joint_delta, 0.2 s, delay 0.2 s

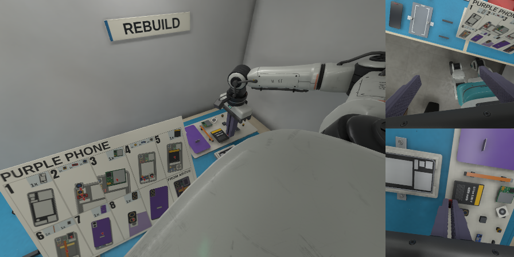R joints 101 99 -117 105 -99 76 -59, 307 -547 60, -1 -6 -100, 92 -39 1, 7. L joints 160 33 -116 91 -34 107 -127, 328 176 509, 0 0 -100, 0 -100 0, 128. Torso joints 388. Base. Head -51 44. Camera 121 -64 561, 45 -56 -69, -78 -63 0

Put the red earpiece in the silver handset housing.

R466551497679455499634498 L500500500501500499500500 B500500500
